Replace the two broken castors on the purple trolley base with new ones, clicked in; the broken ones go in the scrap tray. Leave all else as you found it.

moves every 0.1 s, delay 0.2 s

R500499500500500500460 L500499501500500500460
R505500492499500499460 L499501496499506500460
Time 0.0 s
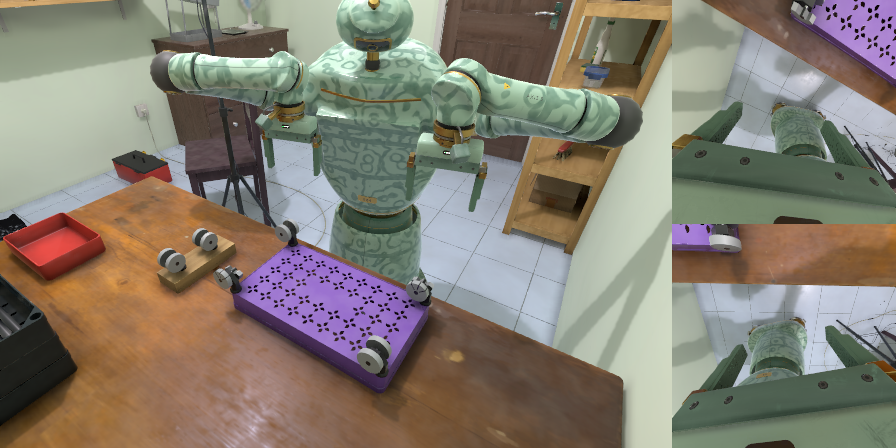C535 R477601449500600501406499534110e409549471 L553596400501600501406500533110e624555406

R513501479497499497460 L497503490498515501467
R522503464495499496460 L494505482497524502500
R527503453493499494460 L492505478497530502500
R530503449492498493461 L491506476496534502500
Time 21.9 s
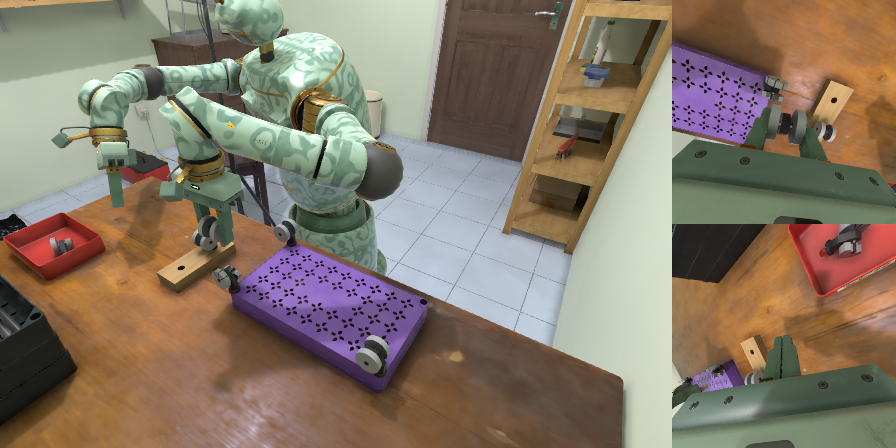C535 R388606412508588453438541566000e372565513 L453601378500600500410500544036e518567382

B505514582
B505513581
B505513578
B504512573
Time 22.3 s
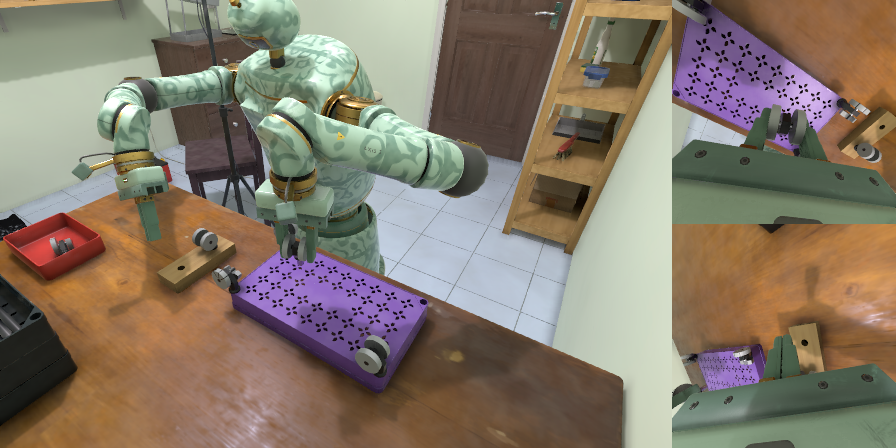C535 R420607384519588456424541550000e380565478 L492601365500600500402500522036e553567385

B504511566
B503510558
B503508549
B503506538
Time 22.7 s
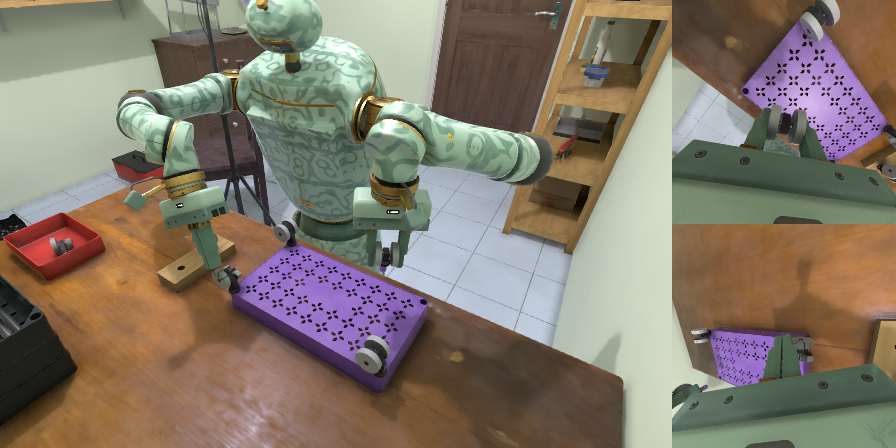C535 R453606366527588461415541534000e395565449 L526601362500600500400500502036e584568394

B502504527
B501503515
hold
hold
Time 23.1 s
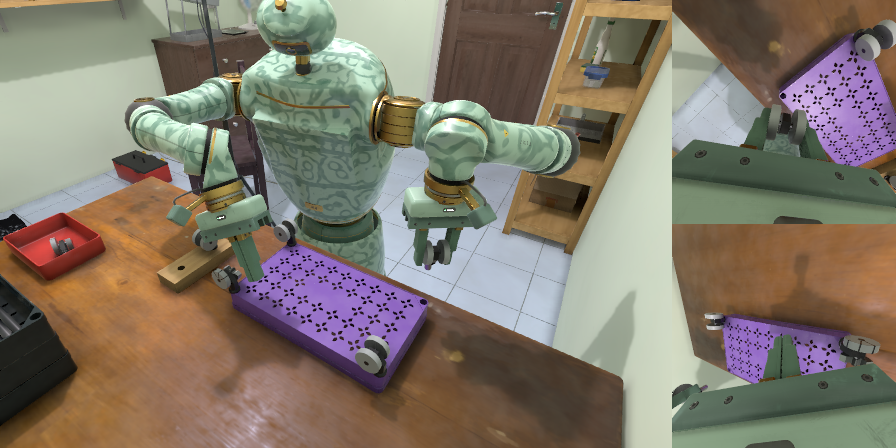C535 R470607359531588464412541525000e406565435 L544601363500600500400500491036e600567402

hold
L497513499 B500500500
L495527498500501500500
L494532498500502500500
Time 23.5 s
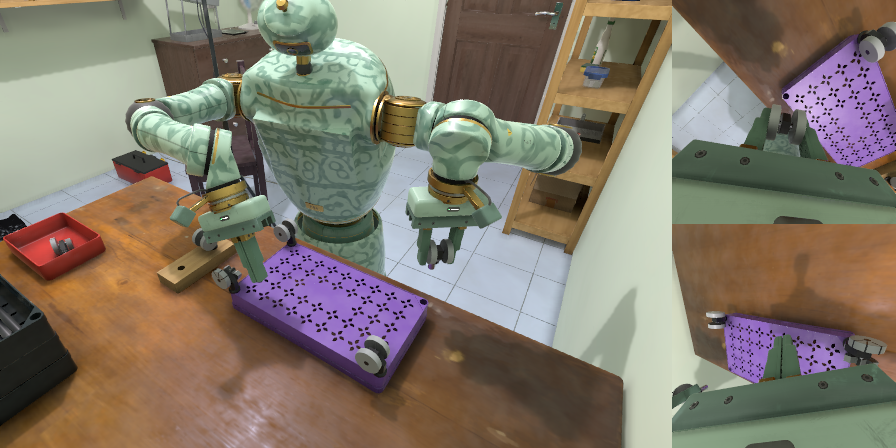C535 R471606359531588464412541525000e407565434 L544601363500600500400500491036e601567403

L495527498
L497517499499501500500
L499507500
hold
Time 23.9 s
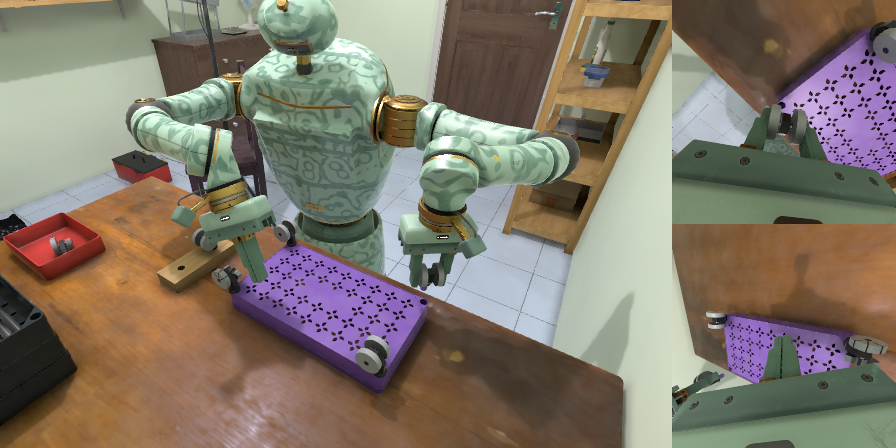C535 R471606359531588464412541525000e407565434 L542614362500600501400500493036e601570402

hold
L501507498499500500500
L503514496498500500500
L503516497
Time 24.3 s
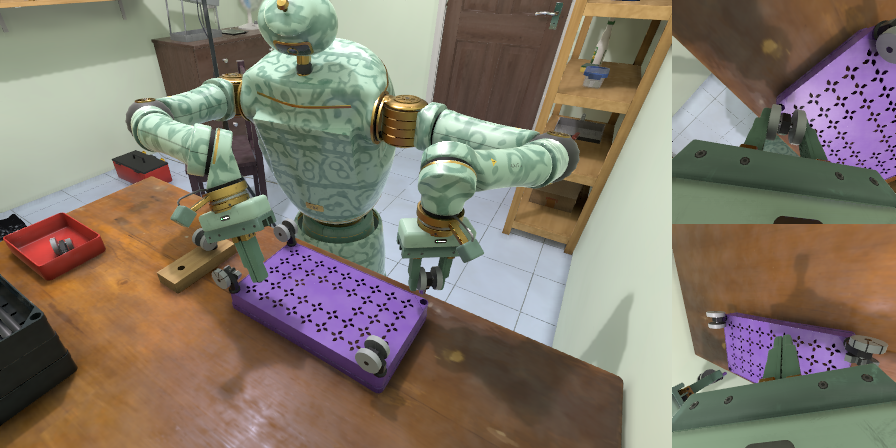C535 R471606359532588464412541524000e407565434 L542615362500600500400500493036e601571403

L502513500
L500511501
L500511500
L500507500
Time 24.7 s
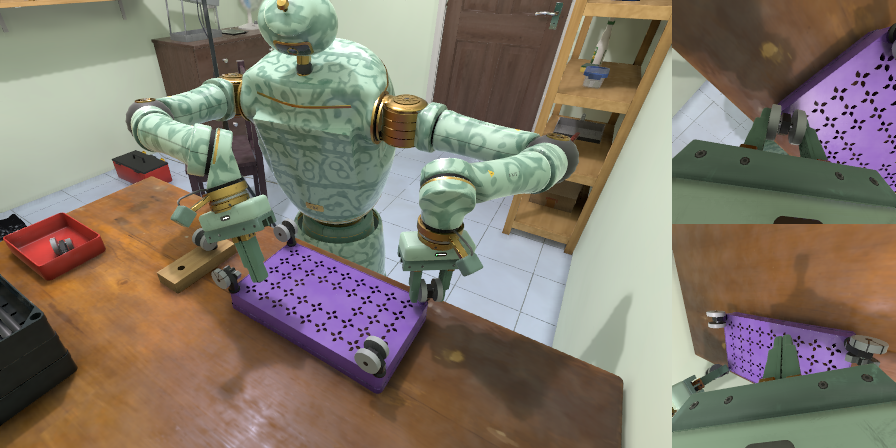C535 R471606359532588464412541524000e407565434 L543621361501600498400500493036e602572403

hold
hold
L500505501
L500510501
L500515501
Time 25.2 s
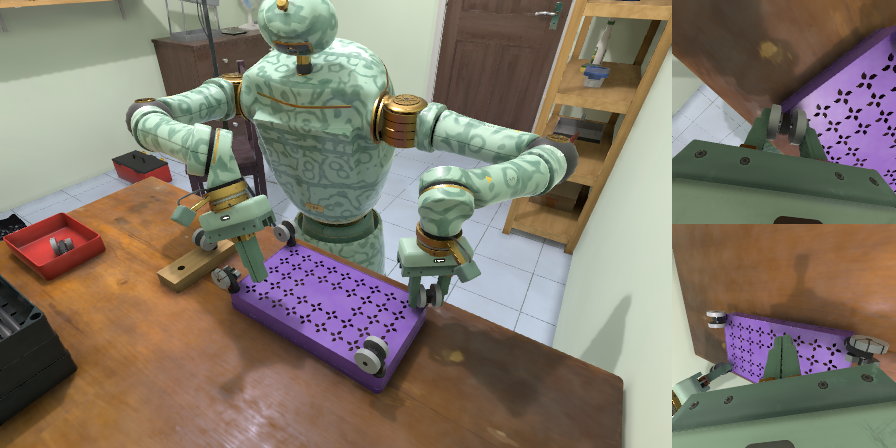C535 R471606359532588464412541524000e407565434 L543624361501600498400501493036e602573403

L500519500
L500519500
hold
L500513501
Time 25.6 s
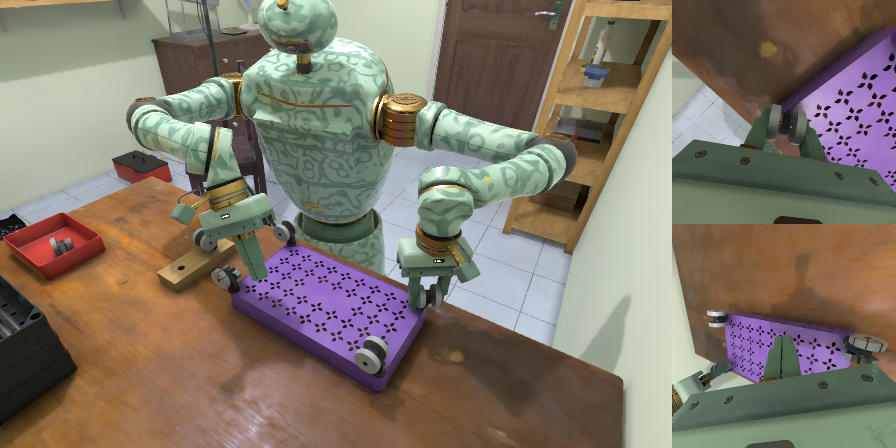C535 R471606360532588464412542524000e407565434 L543624361501600498400501493036e602573403

L500507501
L500503501
L500500501
L500499501
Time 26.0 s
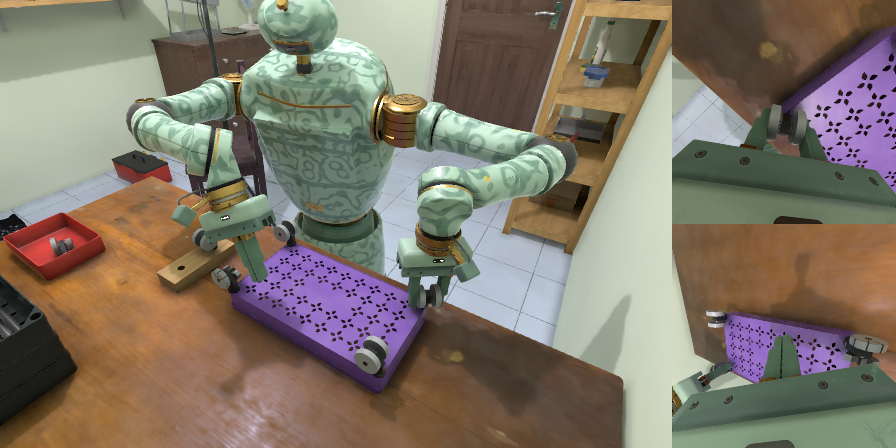C535 R471606360532588464412542524000e407565434 L543624361501600497400501493036e602573404

hold
hold
L500501501
L500504501
L500505501
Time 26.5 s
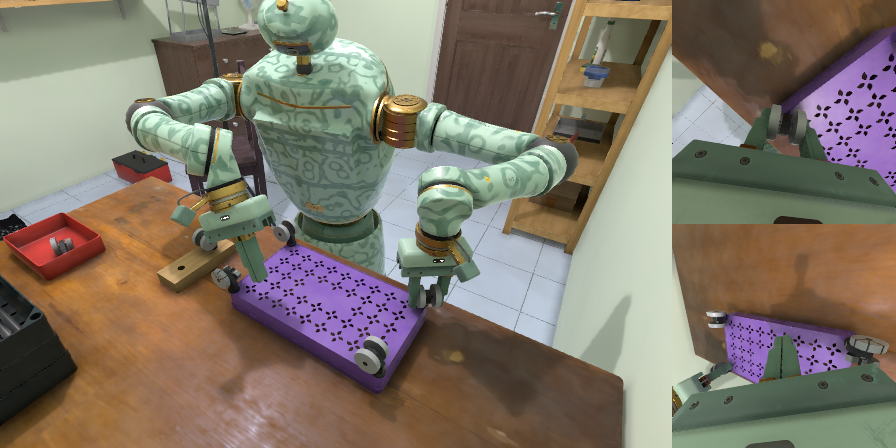C535 R471606359531588464412541524000e407565434 L543624361501600497400501493036e602573404

L500505501501500500524
hold
hold
hold
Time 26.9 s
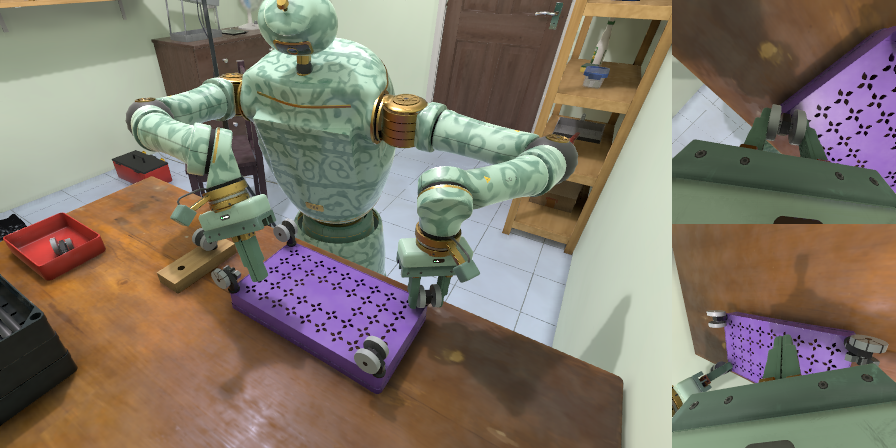C535 R471606359532588464412541524000e407565434 L543625361501600498400501493050e602573404

hold
hold
L500488501
L500477501
L500471501
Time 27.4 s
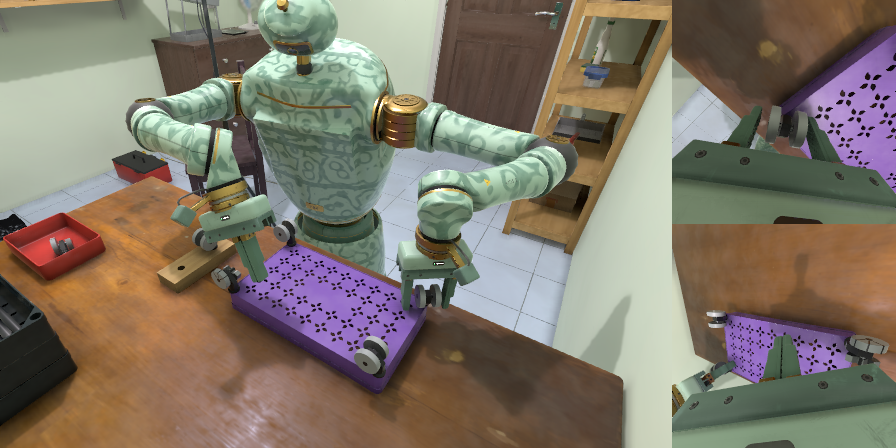C535 R471606359532588464412541524000e407565434 L543625361501600498400501493060e602573404

R500499501500501500500 L499472501
R498500501501506501500 L493471500498504501500
R495500503503513502500 L485472501496509502500
R491500505505523503500 L472480502493516504500
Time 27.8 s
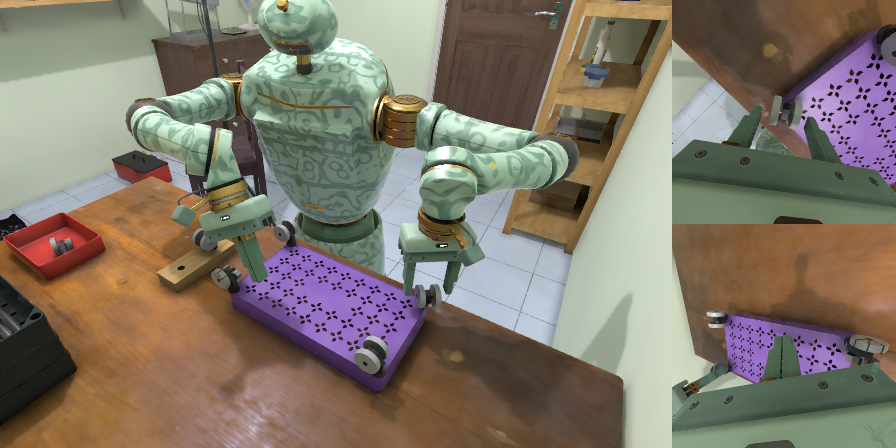C535 R471606359531588464412541525000e407565434 L543617361501600498400501493060e601571403

R487500507508531504500 L461490502490522506500
R485500507509535503500 L454497502489525508500
R485500508510536502500 L453498502489526509500
R486501509510537501500 L452498503490527511500e489505490
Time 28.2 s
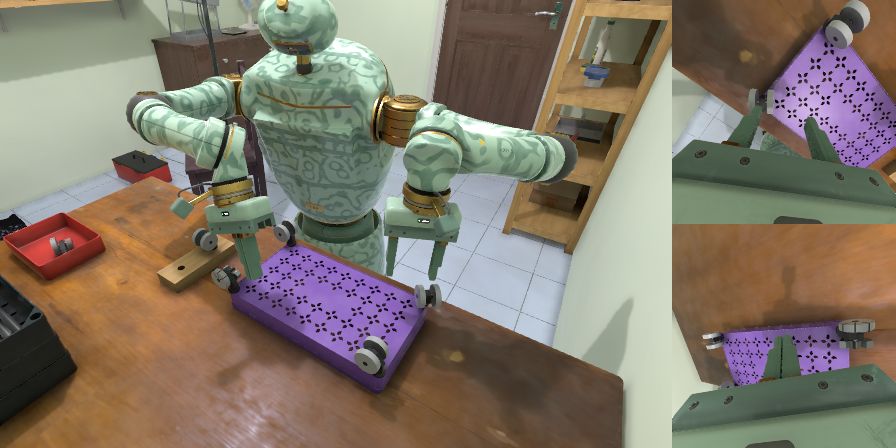C535 R468607361520591463420537547000e409561434 L534607361495599491401496510060e598570399

R487500510510537500540 L451498504490527512460e490506491
R487500510510537499540 L451498504491527513460e487506490
R488500510510536498540 L451498505493528513460e486510489
R488500510509536496520 L450498506494529513480
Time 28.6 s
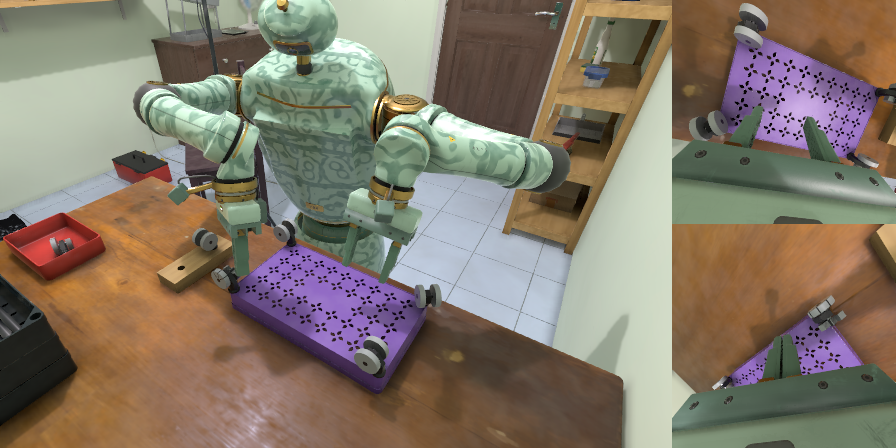C535 R461607364498596473461524589014e414556433 L512606363474595481415487551043e593572395

R489500511509536495500 L450498507495529514500
R489500510508536494500 L451497507496529515500
R491500510507534493500 L454497507497528514500
R493500508505528494500 L462498506498523512500
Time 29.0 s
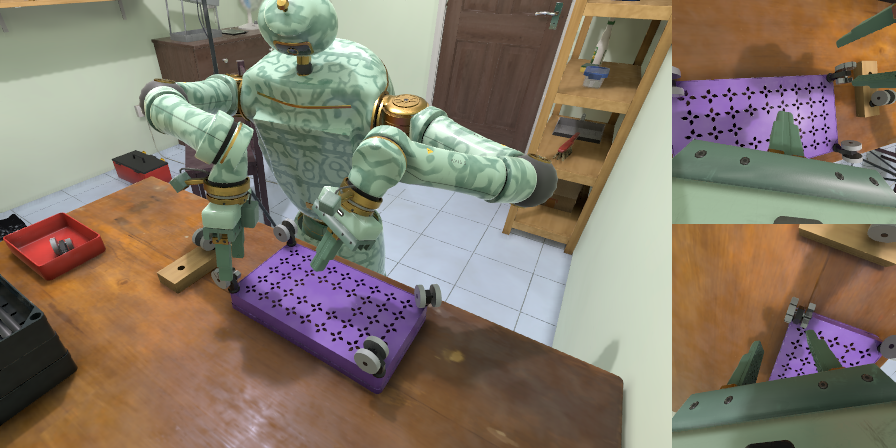C535 R456607368493599489512512599060e417555432 L492606365451587489445479581000e586577389

R495499506504521495500 L471498505499517509500
R497499503502512497500 L484498504500510506500
R499499502501505499500 L494499502
R500500501500501500500 L499499501500501501500
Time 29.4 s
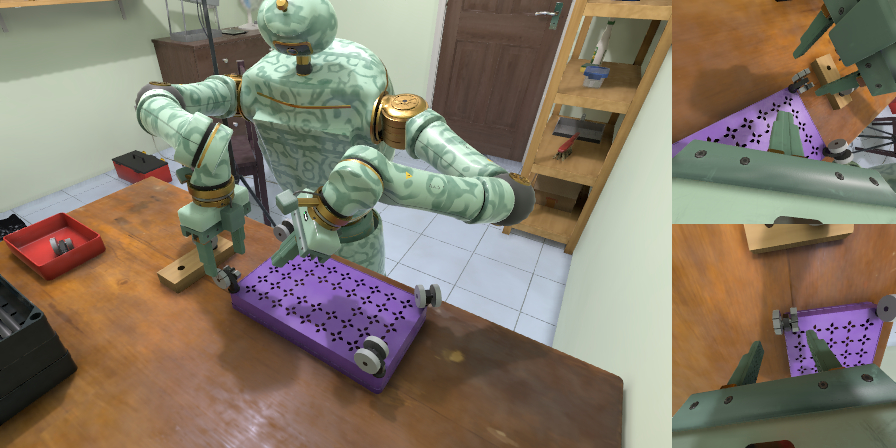C535 R453607371499600499551501586060e415557432 L476605367437577506479475595000e576583385

R501500501500500500500
hold
hold
R499512504500500500500 L499515501
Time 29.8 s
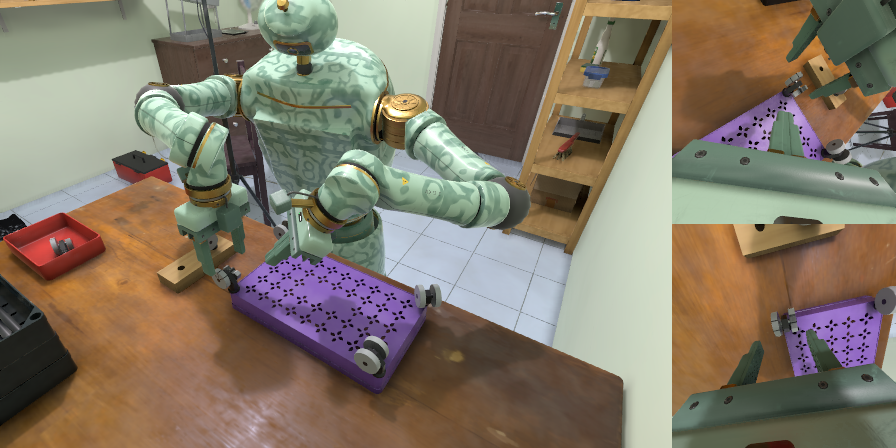C535 R453607372500600500556500583060e414557433 L474605368435575509484474595000e575584384

R498526507501501500500e489519500 L497530502501500499500
R498532505e491524499 L497539501
R499529502 L499536500
R500523501 L501528501500499500500
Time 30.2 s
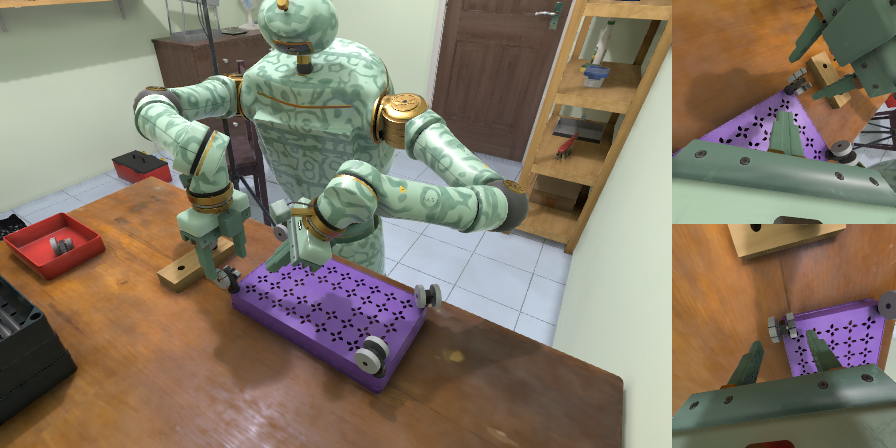C535 R453610373500600500556500583060e412560432 L474609368435575509484474595000e575587385

R500518501 L500520501
R500510500 L500510501
L500503501
hold
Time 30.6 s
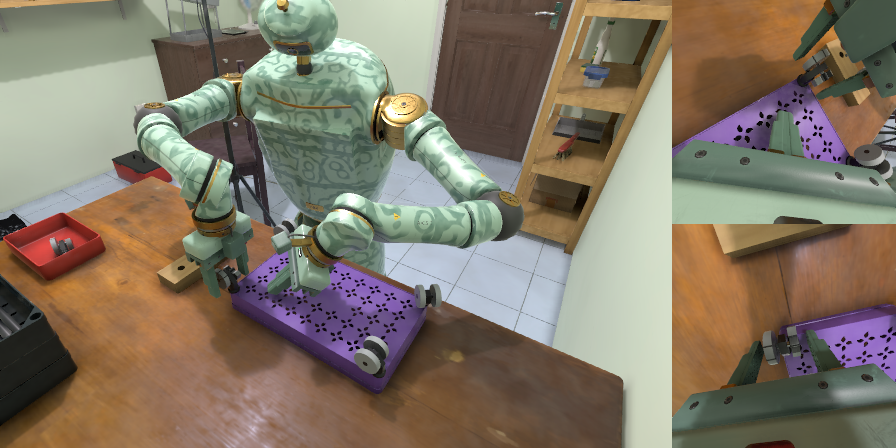C535 R452623373500600501556499583060e411567432 L473624368436576510483473595000e576593387

R500500501500500500460
R500500501500500500460
R500499500500500500460
R500499500500500500490
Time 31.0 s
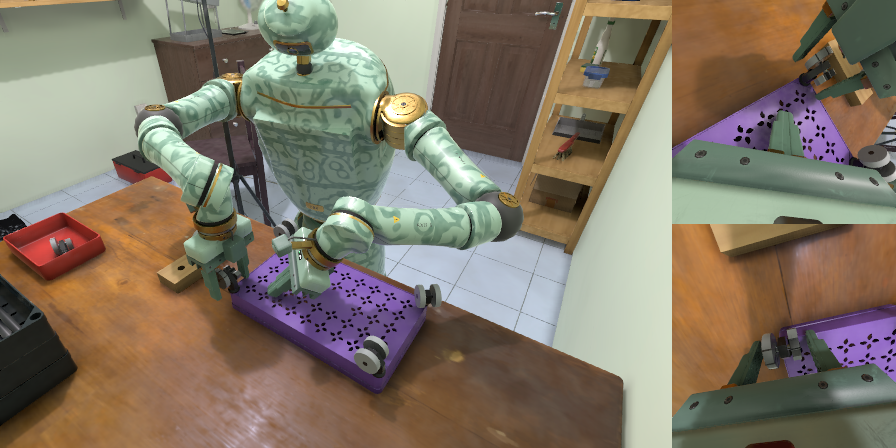C535 R452624373500600501556499583046e411568432 L473624368435576510483473595000e576593387

R500499500500500500490
R500499500500500500490
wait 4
R500495500 L500503501
R500491500 L499505501
R501487501 L499506501
R501484501
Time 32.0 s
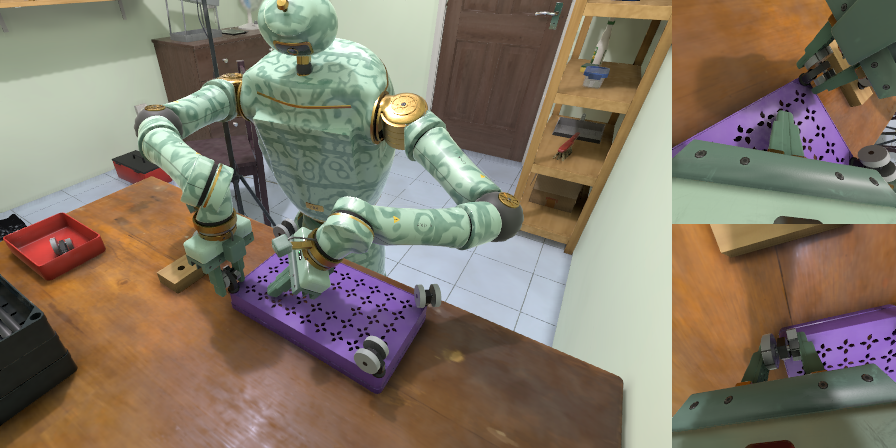C535 R452624373500600501556499583036e411568432 L473624368435575509483473595000e576593387

R501481500
R500485500 L499505501
R500481500 L499499501
R500475500 L499491501
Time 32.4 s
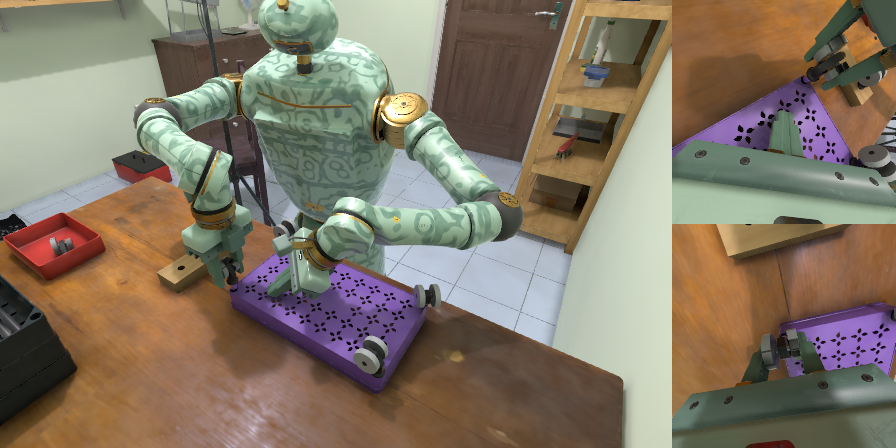C535 R453618373500600501556499583036e411565432 L473624368435575509483473595000e576593387

R500471501 L499472501
R500470501 L500456502
R500474501 L501455502
R500481501 L501465501
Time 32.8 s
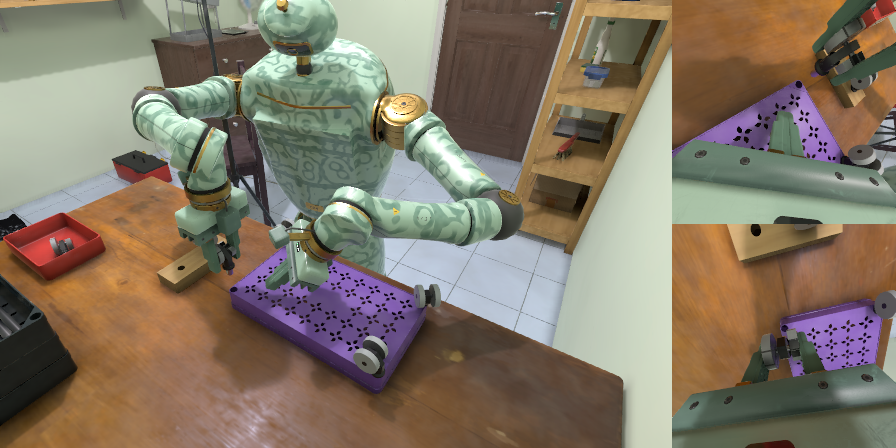C535 R452608373500600501556499583036e412559433 L472617368436576510483473595000e575591386

R500490500 L500480500
R500496501
hold
hold
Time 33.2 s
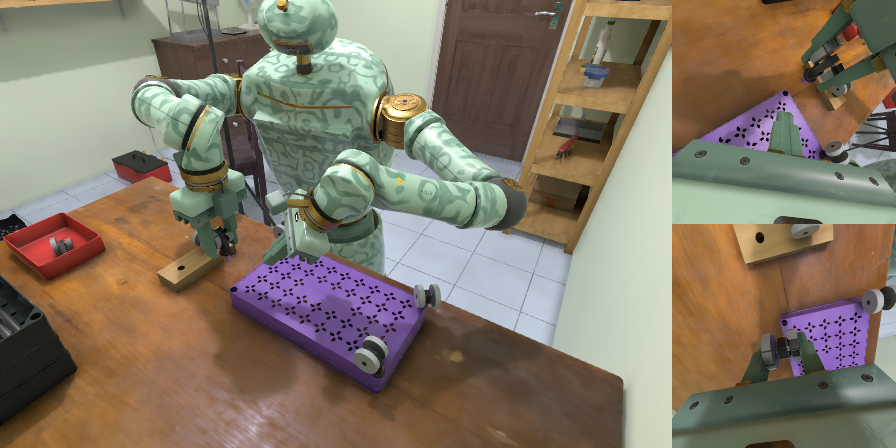C535 R452601373500600501556499583036e414554433 L473605368436576510483473595000e574585384

R485499506498505498500
R468499512497510497500
R452499518496514495500
R446500521496516495500e440514528
R443499523496518495500e442514534
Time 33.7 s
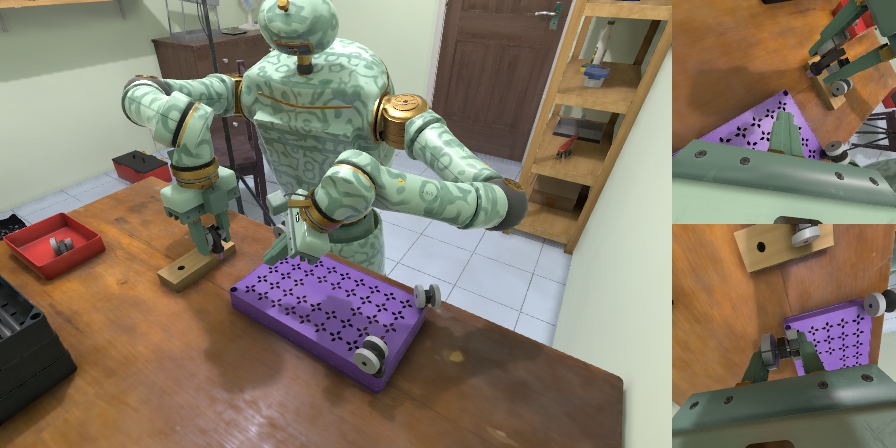C535 R446601376502600499562500579036e405554436 L473605368436576510483473595000e574585384

R442500523495518495500
R441499522495518496500
R441500522495518496500
R441499522494518496500
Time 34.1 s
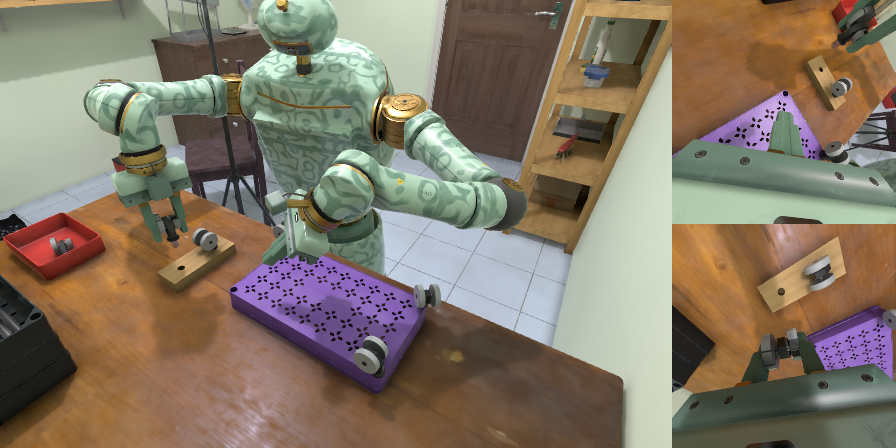C535 R427601383508599492577500564036e381559450 L473605368436576510483473595000e574584384

R441499522494517497500
R440499522494517498500
R440499522494518498500
R440499522493518498500
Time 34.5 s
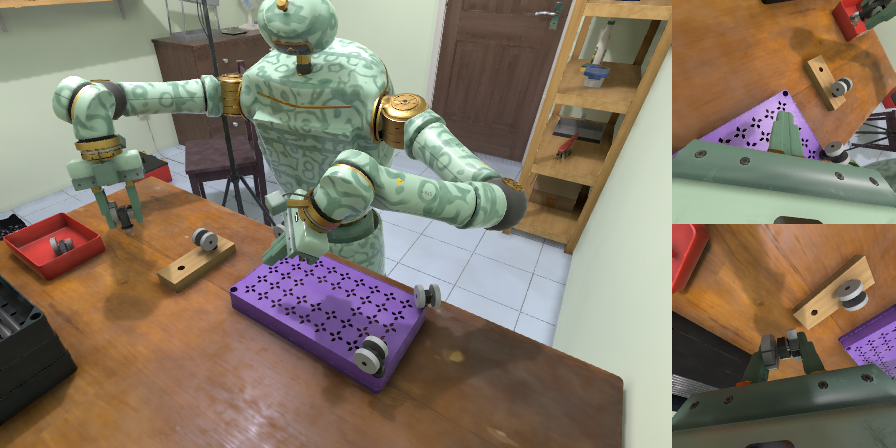C535 R402601392510598480591499542036e365564469 L473605368436576510483473595000e574585384

R441499522493518499500
R441499522493518500500
R440498522493518500500
R439498522493518500500
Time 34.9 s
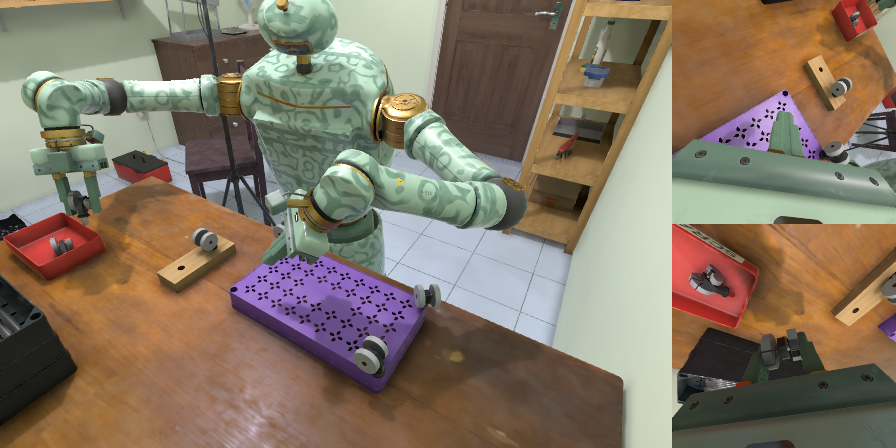C535 R374601402506594468599499515036e357568489 L473605368436576510483473595000e574585384

R439500522493517501500
R442507521493517502500
R449515519494515502500
R466524513496510501500
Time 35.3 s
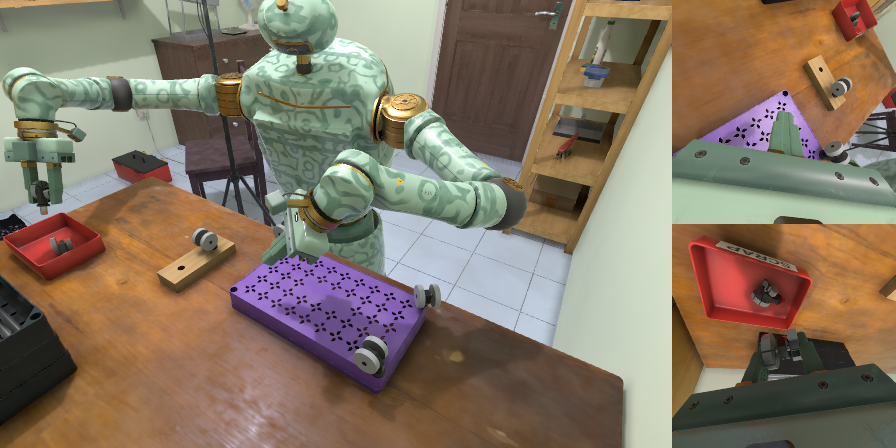C535 R352600410498591459600499493036e355570504 L473605368436576510483473595000e574585384

R484528507498505501500
R496519502
R500507501
hold
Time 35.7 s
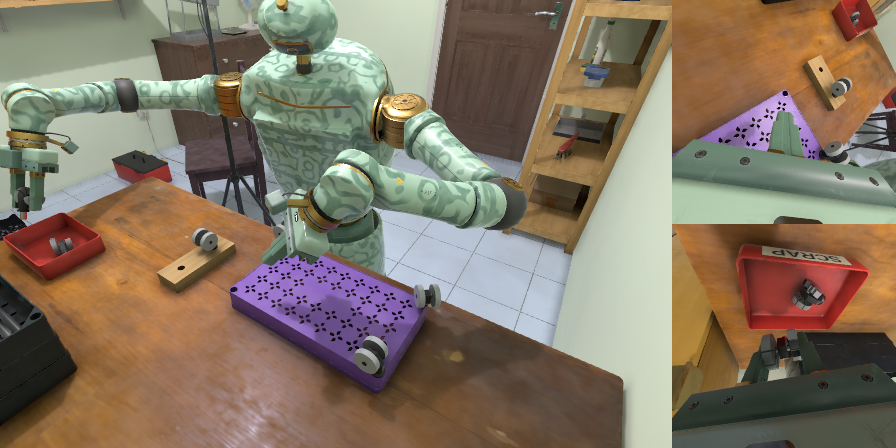C535 R334610417488588454597500475036e355574512 L473605368436576510483473595000e574585384

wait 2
R501499500
R501499499
R502499499
hold
